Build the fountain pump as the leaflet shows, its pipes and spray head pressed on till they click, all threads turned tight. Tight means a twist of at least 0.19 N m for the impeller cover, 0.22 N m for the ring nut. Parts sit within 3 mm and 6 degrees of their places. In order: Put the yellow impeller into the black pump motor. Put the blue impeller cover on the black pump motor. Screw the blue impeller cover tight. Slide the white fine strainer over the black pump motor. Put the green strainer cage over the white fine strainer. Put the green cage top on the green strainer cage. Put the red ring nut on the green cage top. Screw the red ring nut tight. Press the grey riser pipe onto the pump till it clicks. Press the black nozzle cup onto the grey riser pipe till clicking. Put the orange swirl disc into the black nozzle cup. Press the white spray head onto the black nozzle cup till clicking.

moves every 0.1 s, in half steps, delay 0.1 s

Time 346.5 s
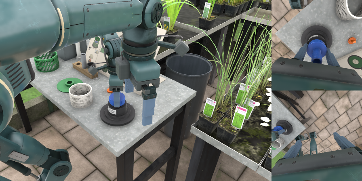C536 R504588355500600501533501406110e459525294 L487641425500600500517501599059e446560483

L500506500498600500500e500508502
L500506500500598500500
L502506500500598500500
L502506500498600500500
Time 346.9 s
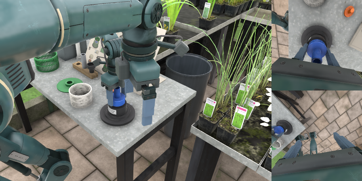C536 R504588354500600501533501406110e459525294 L487641425500600500579500561059e446562484

L502506500498600500500
L500506500500600500500
L502506500500600500500
L502506500500600500500
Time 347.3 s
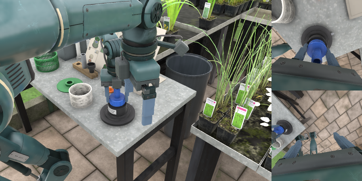C536 R504588354500600501533501406110e459525294 L487641425500600500600500499059e446564485

L502506500500600500500e502508500
L502506500500600500500
L502506500500600500500
L502506500500600500500
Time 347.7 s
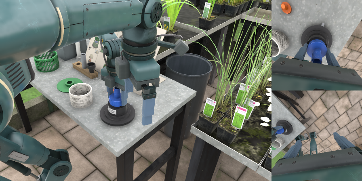C536 R504588355500600501533501406110e459525294 L487641425501600500572499431059e446566485

L502506500500600500500
L502508500500592500510e502502498
L502506500500558500509e502502498
L500504498
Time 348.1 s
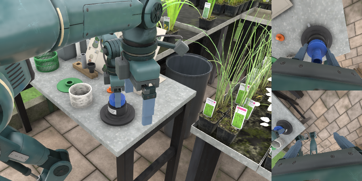C536 R504588355500600501533501406110e459525294 L487642425501600499508499400063e445568486

hold
hold
hold
L500498502500458500500
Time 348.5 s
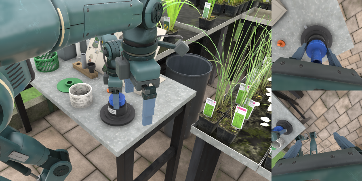C536 R504588354500600501533501406110e459525294 L487642425501600499499499400068e446568486

L500496502500416500500
L500496500500400500500
L500498500500398500500e501484494
L500498500500398500500
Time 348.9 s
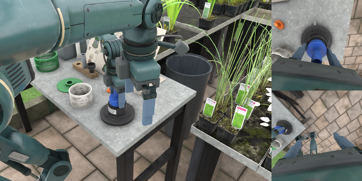C536 R504588355500600501533501406110e459525294 L487642425501600500555499417068e445567486

L500498500500398500500
L500498500500398500500
L500500500500398500500
L500500500500400500500
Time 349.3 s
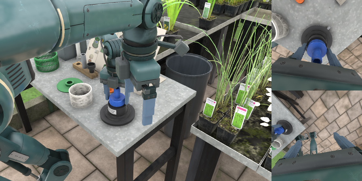C536 R504588355500600501533501406110e459525294 L487641425500600500598500479068e446565485

L500500500500400500500e501486494
L500500500500398500500
L500500498500398500500
L500500500500398500500
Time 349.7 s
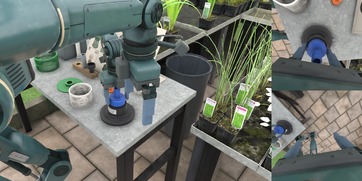C536 R504588354500600501533501406110e459525294 L487641425500600500580500560068e446562484

L500500500500400500500
L500500500500400500500e499482494
L500500500500398500500
L500500500500398500500
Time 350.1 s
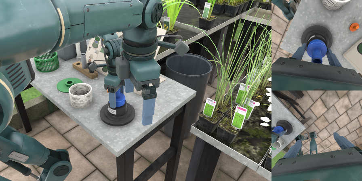C536 R504588355500600501533501406110e459525294 L488641425500600499526501597068e446560483

L500502500500398500500
L500500500502398500500
L500498498502400500500
L500500498500400500500
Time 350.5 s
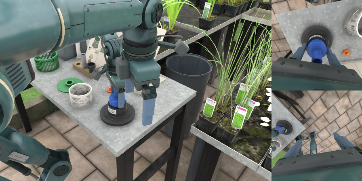C536 R504588354500600501533501406110e459525294 L487641425500600499443500582068e446557481

L500500500500398500500e499480490
L500500502500398500500
L500500500500406500500
L500500500500442500500
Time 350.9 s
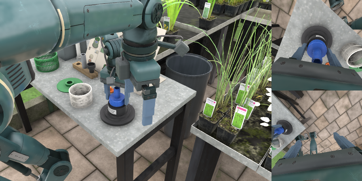C536 R504588354500600501533501406110e459525294 L488641425500600499404501530068e446554480

L500500500500480500500
hold
L500500500500500500488
hold
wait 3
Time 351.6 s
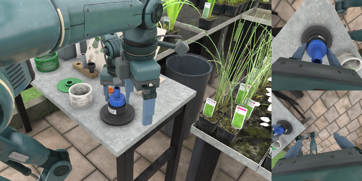C536 R504588355500600501533501406110e459525294 L488641425500600499401501513068e446553479

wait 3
L502500502500500500497
hold
hold
L502502500500544500500
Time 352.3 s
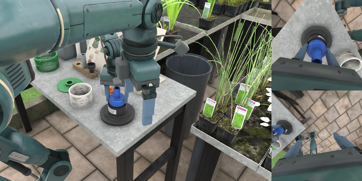C536 R504588354500600501533501406110e459525294 L487641425500600499401500513059e446553479

L502502500500590500500
L502504500500608500500
L502504500500608500500
L502506500500608500500e501516508
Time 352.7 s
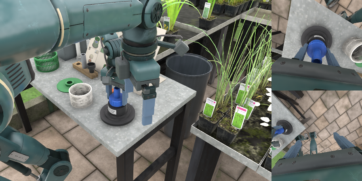C536 R504588355500600501533501406110e459525294 L487641425500600499421500561059e446556481

L502506500500610500500
L502506500500610500500
L502506500498608500500
L502506500498608500500
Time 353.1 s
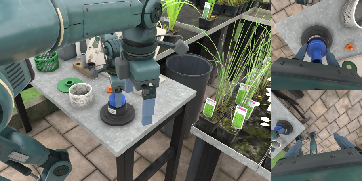C536 R504588355500600501533501406110e459525294 L487642425500600500489500599059e446559482

L502506500500608500500e501512504
L502506498498610500500
L502506498498610500500
L502506498498608500500
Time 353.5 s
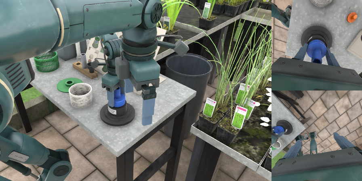C536 R504588355500600501533501406110e459525294 L487642426500600499572501570059e446563484

L502506498498610500500e500510502
L502506498498610500500
L502506498498610500500
L500506498498608500500
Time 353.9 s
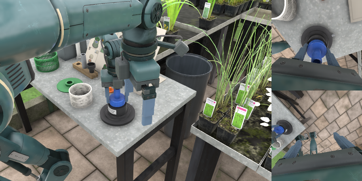C536 R504588354500600501533501406110e459525294 L487642426500600500600500506059e446564485

L500506498500608500500
L500506498500610500500
L500506498498610500500e500508502
L500506498498608502500
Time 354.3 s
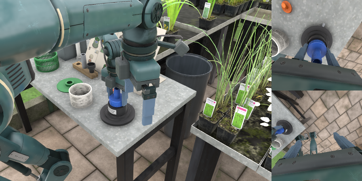C536 R504588354500600501533501406110e459525294 L488642426500600500573499432059e446567486

L500506498500608500500
L500506498500610500500
L500506500500602500509
L500506500500564500500
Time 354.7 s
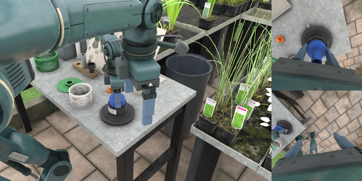C536 R504588355500600501533501406110e459525294 L488642425500600500492500400059e446569486

L500504500500524502500
L500500498
hold
hold
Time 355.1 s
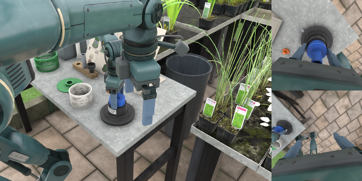C536 R504588354500600501533501406110e459525294 L488643425500600500473500404068e446569486

hold
L500500500500456500500e500488498
L500498500500412500500
L500496500500396500500
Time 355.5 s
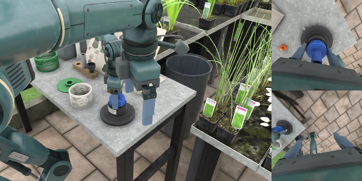C536 R504588354500600501533501406110e459525294 L488642425500600499505499400068e446568485

L500496502500394500500
L500496502500394500500
L498498500500394500500
L498498500502394500500e499484496
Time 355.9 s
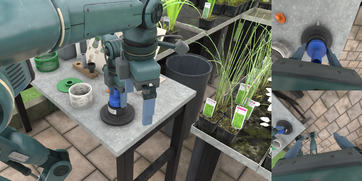C536 R504588355500600501533501406110e459525294 L488642426500600499568499427068e446567486

L500496500502394500500
L500496498500394500500
L500500498500394500500
L500500500500394500500
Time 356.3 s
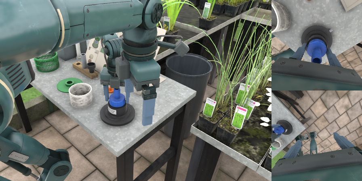C536 R504588354500600501533501406110e459525294 L487641425500600499600500498068e446564485

L500500500500396500500e499484496
L500500500500396500500
L500500498500394500500
L500500500500394500500
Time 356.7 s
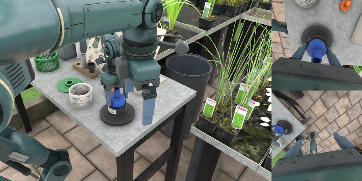C536 R504588355500600501533501406110e459525294 L487641425500600499571501570068e446562484

L500500500502394500500
L500500500502394500500
L500500500500394500500e501480490
L500500500500394500500
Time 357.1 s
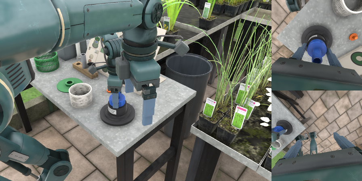C536 R504588354500600501533501406110e459525294 L487641425500600499499501600068e446560483

L502500500500396500500
L500500500500396500500
L500500500500402500500
L500500500500438500500
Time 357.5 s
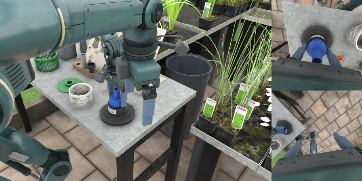C536 R504588355500600501533501406110e459525294 L488641425500600499429501570068e446556481

L500500500500478500500
hold
L500500500500500500486
hold
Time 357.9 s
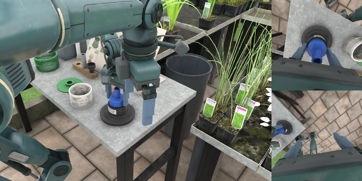C536 R504588355500600501533501406110e459525294 L488641425500600499417501556062e446555480

hold
hold
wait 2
L502500500500546500500
L502502500500590500500
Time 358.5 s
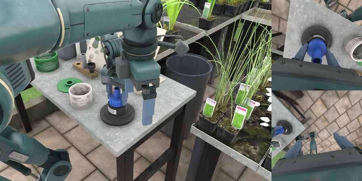C536 R504588355500600501533501406110e459525294 L487641425500600499419501559059e446555480

L500502500500606500500
L500502500500608500500
L500502498500606500500e501510504
L500502498500606500500
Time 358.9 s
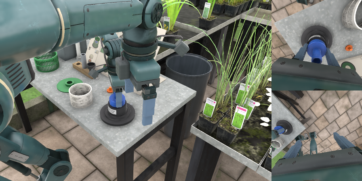C536 R504588355500600501533501406110e459525294 L487641425500600499485501599059e446559482

L500502498500608500500
L500502500500608500500
L500502500500606500500
L500502500498606500500
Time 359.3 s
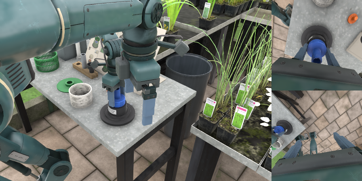C536 R504588355500600501533501406110e459525294 L487642425500600500561500579059e446561484

L500502500498606500500e499506504
L500502500500606500500
L500502500500608500500
L500502500500608500500
